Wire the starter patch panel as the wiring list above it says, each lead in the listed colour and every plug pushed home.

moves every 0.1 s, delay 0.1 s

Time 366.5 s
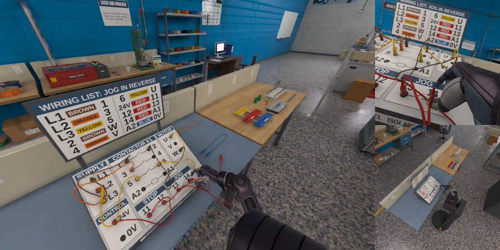C536 R509642342431572506452448570016t512520604i513559605m505536562r492534555l482533548e560629259 E457535

R501504494511502488500
R501504495509502491500
R499503498505501495500
R498504500
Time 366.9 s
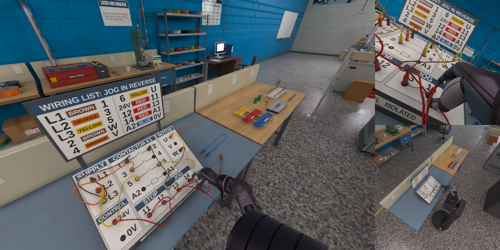C536 R510643340444580520445446564016t512520604i513559605m505537562r492534555l482533550e561629254 E457535

R497508502
R496511504i500498500
R494512505i500497500
R493514505
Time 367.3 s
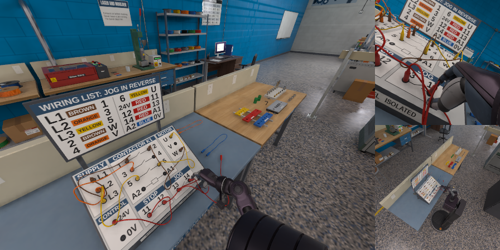C536 R509645341445580522445445563016t512520604i513560605m505537562r492534555l482533550e559629254 E457535

R494513504
R496510502i499496499
R497506501498500498500
R498502500t500504499i500495499
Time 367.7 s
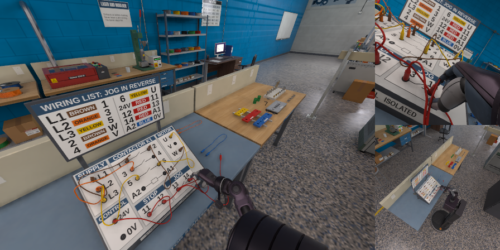C536 R508647343444580523446444562017t512520604i513561605m505537562r492534555l482533550e558630256 E457535

R499499500t501508499i501491499m500500498r500500499l500500498
R499496500t501512497i502487497m500500497r500500497
R496493503i501488498l501500498
R494492505t500505499m500500497l501501498
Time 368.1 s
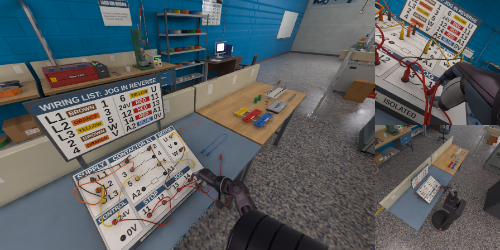C536 R509646341445581522445445563008t513527603i513558605m505537560r492534554l482533549e559629254 E457535

R495493504t500498501i500498500r500500498
Rt500496502i500502501m500500497r500500498l500500498
Rt500497501i500502501l500500498
Rt499491501i499507501m500499504r500500502l500499503
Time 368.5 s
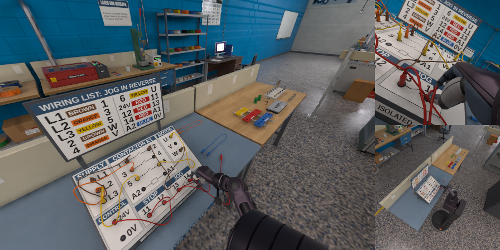C536 R507644343445581522445446563002t513529603i514551604m505537557r492534551l482534546e559629256 E457535

Rm500499504l500499503
Rt500493501m500500503r500500503
R499500500m500500502l500500502
Rr500500502
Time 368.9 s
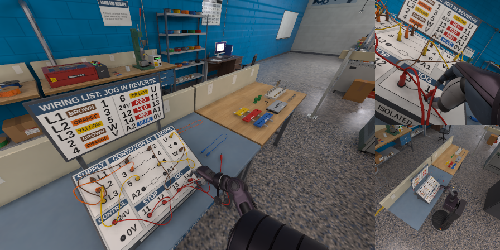C536 R507644343445581522445446563013t512521604i513558605m505536560r492534553l482533549e559629256 E457535

Rm500500502
R502493499501500499500m500501501
R508479497501500498500m500501501
R516466500504498494500
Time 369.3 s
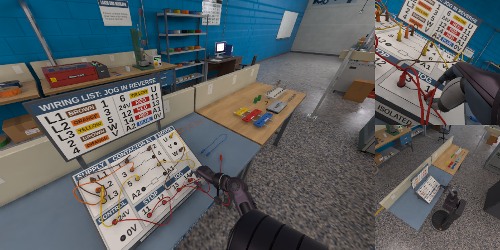C536 R508643343446581522445446563015t513520604i513558605m505536562r492534555l482533550e560629256 E457535

R522460508507497489500
R524459518510496485500
R525461527511495484500
R525466533511495484500
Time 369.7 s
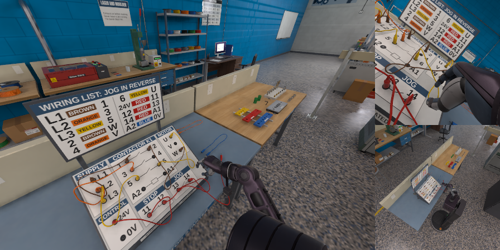C536 R516628347456585528435448556015t513520604i513558605m505536562r492534555l482533550e570623263 E457535

R526473538511495484500
R527484540511496483500
R529496541512496483500
R528511540512496483500
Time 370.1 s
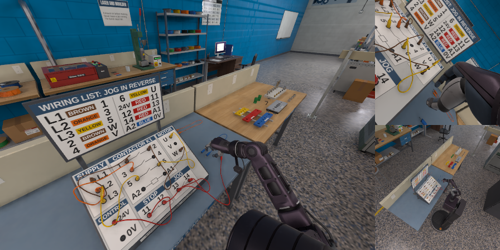C536 R528617362473588539421457544015t513520604i513558605m505536562r492534555l482533550e578613278 E457535

R526523538511495484500
R524532535511496484500
R521539531512496483500
R519543528512496483500
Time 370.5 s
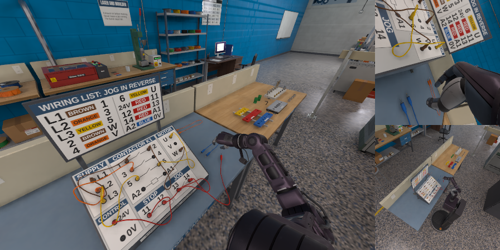C536 R539625378490585552410470532015t513520604i513558605m505536562r492534555l482533550e578608287 E457535

R518546526512496483500
R517547524511496483500
R515547521511496484500
R511544516509496486500
